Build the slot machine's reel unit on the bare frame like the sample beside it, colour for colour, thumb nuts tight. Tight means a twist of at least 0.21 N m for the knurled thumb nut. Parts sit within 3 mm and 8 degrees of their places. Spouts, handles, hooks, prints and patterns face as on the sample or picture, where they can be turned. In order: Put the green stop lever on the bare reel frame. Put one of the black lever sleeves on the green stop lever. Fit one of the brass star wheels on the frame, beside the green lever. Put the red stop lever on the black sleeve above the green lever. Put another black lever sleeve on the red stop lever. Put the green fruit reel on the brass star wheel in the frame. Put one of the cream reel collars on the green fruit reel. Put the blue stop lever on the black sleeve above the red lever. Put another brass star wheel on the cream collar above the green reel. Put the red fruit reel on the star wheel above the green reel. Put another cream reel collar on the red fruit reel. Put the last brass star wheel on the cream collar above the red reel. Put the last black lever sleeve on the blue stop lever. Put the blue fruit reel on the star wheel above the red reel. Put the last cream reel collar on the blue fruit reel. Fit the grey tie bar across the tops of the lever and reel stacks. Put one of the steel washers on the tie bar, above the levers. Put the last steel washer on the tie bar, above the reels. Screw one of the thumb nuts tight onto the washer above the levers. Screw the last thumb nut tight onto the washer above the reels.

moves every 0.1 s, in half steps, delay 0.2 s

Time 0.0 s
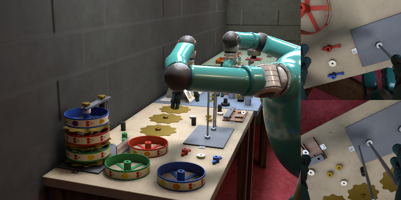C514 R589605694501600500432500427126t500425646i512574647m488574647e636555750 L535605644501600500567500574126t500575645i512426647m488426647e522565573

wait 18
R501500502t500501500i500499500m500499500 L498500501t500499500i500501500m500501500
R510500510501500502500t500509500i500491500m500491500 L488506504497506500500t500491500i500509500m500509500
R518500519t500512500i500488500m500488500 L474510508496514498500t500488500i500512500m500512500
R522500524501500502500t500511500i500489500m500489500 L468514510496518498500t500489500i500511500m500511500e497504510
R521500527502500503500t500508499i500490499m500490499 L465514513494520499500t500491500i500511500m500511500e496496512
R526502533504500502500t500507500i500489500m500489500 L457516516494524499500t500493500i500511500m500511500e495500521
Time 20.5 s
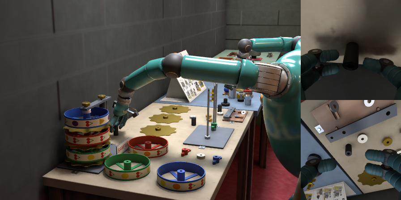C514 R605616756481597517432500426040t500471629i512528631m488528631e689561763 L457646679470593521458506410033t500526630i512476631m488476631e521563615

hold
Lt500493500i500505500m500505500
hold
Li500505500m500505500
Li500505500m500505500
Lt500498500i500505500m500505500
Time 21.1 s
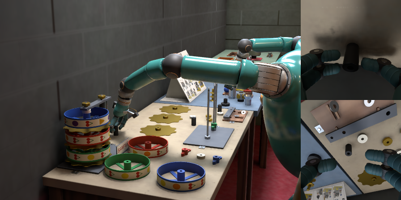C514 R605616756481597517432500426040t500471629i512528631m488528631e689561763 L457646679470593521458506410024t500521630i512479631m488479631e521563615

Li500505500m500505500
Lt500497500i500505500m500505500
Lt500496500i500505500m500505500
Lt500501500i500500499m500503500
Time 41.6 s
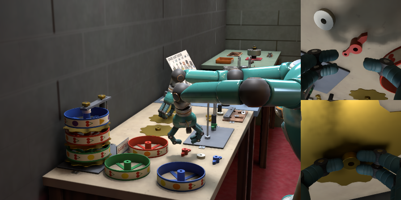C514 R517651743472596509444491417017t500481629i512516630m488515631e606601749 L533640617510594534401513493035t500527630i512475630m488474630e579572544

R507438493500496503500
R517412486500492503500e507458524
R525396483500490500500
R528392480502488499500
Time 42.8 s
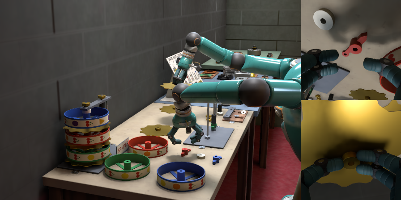C514 R534603725470595503462491408016t500482629i512516630m488515631e609581756 L533640618510594534401513493035t500527630i512475630m488474630e579572544

R551440420499488498500e505434487 Le502496499
R548440419499488498500e506434481
R548444419499488498500e500442473
R550442418500486500500e503438469
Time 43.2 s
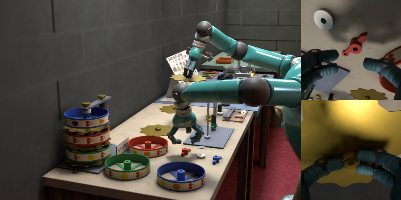C514 R545590708471596501471492405016t500482629i512516630m488515631e610567755 L533640618510594534401513493035t500527630i512475630m488474630e579571544

R549448414500486500500e501442463
R544460410500486500500e493458456
R535478404499486498500e482478447
R527496400499486498500e477488440
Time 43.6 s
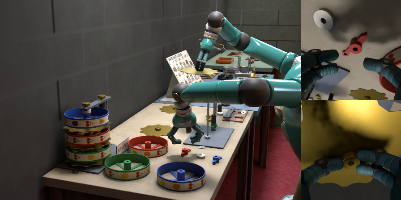C514 R556579688471596497482492402016t500482629i512516630m488515631e610553746 L533640618510594534401513493035t500527630i512475630m488474630e579572544

R516518398500486500500e473502438
R508534404500486500500e475508440
R500536424500490500500e480510451
R498530448500494500500e486512466
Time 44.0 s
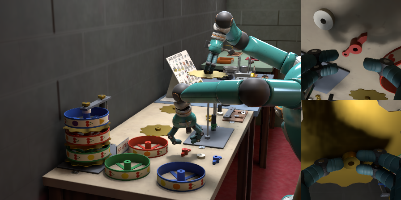C514 R560582666472596494492492401016t500482629i512516630m488515631e605552733 L533640617510594534401513493035t500527630i512475630m488474630e579572544

R499516474e493506483
R501504492
hold
hold
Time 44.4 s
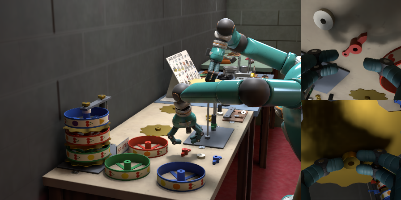C514 R560587659472596494495492400016t500482629i512516630m488515631e603554728 L533640618510594534401513493035t500527630i512475630m488474630e579572544

R501498502
R501502502499498498500i500486491m500485492
R501506502
R500508500499500498500
R500508500500502497500
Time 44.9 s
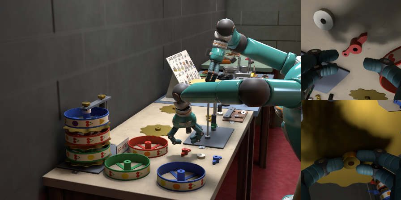C514 R560587659473596493495492400016t500482629i512516630m488515631e603555728 L533640618510594534401513493035t500527630i512475630m488474630e579572544

R500508500499500496500
R501508502
R501508502
R502508499
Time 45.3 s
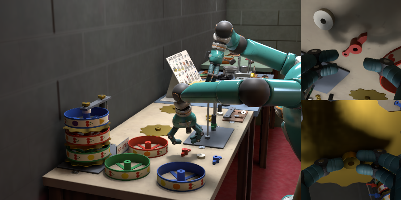C514 R560590659475596493495491401016t500482630i512516630m488515631e602556728 L533640617510594534401513493035t500527630i512475630m488474630e579572544

R502510499
R500510500
R501508502
R501508502
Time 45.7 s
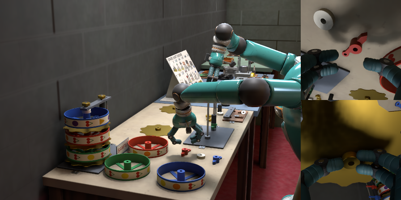C514 R560592659475596493495491401016t500482630i512516630m488515631e602557729 L533640617510594534401513493035t500527630i512475630m488474630e579572544

hold
R500500500
hold
hold
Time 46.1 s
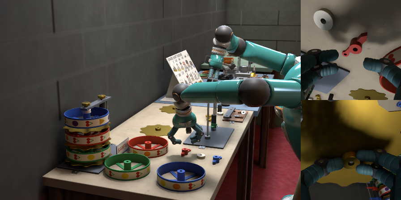C514 R560594659475596493495491401016t500482630i512516630m488515631e602559729 L533640617510594534401513493035t500527630i512475630m488474630e579572544

R502520499501500502500 L498520504
R502544499501500504500 L496538508
R502566499499500506500 L496544508499500498500
R501576502499500506500 L498538504
R503578500e495540513 L500522503
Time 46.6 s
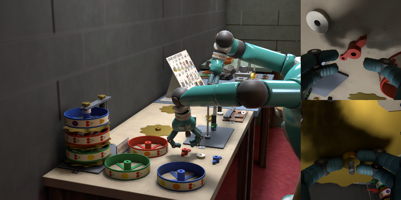C514 R560603659472596493495491400016t500482630i512516630m488515631e601563731 L532646619510594534401514493035t500527630i512475630m488474630e577574546

R503574500501500502500e495534506
R502574499e496536508
R502574499e495538503
R503572500e496540505
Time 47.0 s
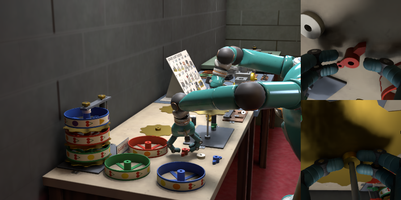C514 R560620659471595493495492400016t500482630i512516630m488515631e599572733 L532649619511594533401514493035t500527630i512475630m488474630e576575546

R503572500e497544507
R502574499e498542504
R502570499e498538501
R503554500e499530498
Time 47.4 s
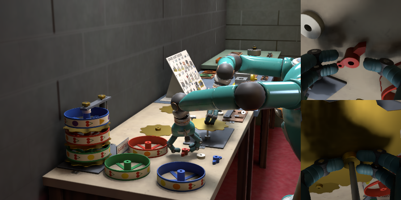C514 R560637659471595493495492400016t500482630i512516630m488515632e599581734 L532649619510594533401514493035t500527630i512475630m488474630e576575546

R503538500e500522500
R502518499e501510502
hold
hold
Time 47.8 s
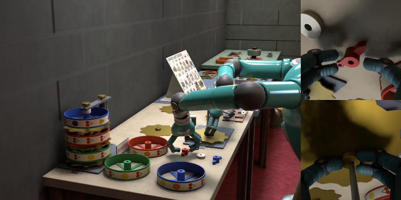C514 R560646659470595493495492400016t500482630i512516629m488514632e598586734 L532649619510594533401514493035t500527630i512475630m488474630e576575546

hold
R500498500
hold
hold
hold
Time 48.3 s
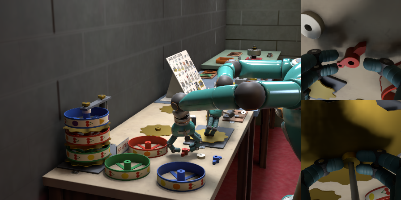C514 R560646659471595493495492400016t500482630i512516629m488514632e598586734 L532649619510594533401514493035t500527630i512475630m488474630e576575546

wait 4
R500500500t500512492i500490494m500489494 Lt500495500i500505500m500505500
Rt500504498i500497498m500497498
Rt500499500i500501500m500501500
Rt500497500i500502500m500502500 Lt500497500i500505500m500505500
Rt500496500i500504500m500504500 Li500504501m500505501
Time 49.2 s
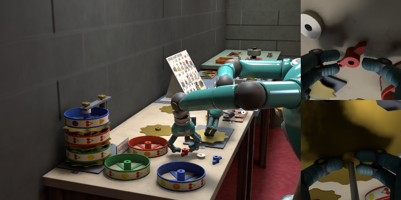C514 R560646659471595493495492400016t500481630i512516629m488514632e598586734 L532649619510594533401514493028t500523630i512478630m488477630e576575546

Rt500496500i500505501m500505500 Lt500498500i500505501
Rt500491501i500511501m500514499 Lt500497500i500505500m500505500
Ri500509501m500512499 Lt500496500i500505500m500506500
Rm500508499 Lt500496500i500506500
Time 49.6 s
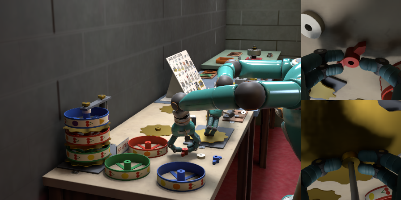C514 R560646659471595493495492400025t500477630i512520630m488519632e598586734 L532649619510594533401514493020t500520630i512483631m488483631e576575546

Rm500502499 Lt500501500i500500499m500505500
Rt500497501 Lt500497498i500503498m500502499
Rt500498500 Lt500492494i500507495m500506496
Rt500499499 Lt500487492i500510495m500509494
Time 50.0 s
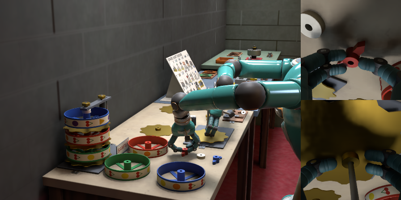C514 R560645659471595494495492400040t500471630i512527630m488529631e598586734 L532649619510594533401514493016t500519631i512486632m488487631e576575546

Lt500490494i500509495m500507495
Li500509496m500507496
Rt500501500
Lt500489494
